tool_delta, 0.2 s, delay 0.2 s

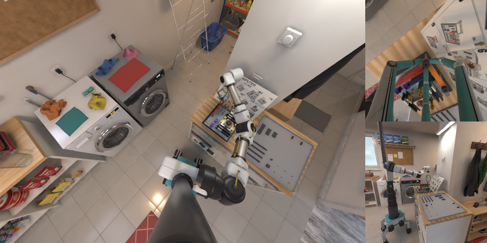R 353 942 584, 0 100 0, 97 0 -25, 22, tips 0 -17 199, 15 8 199, -15 9 199. Base. Camera 1063, 0 93 36, 100 0 0

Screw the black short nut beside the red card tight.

R500500500501500384509t500495500i504502500m497502500 B500500500
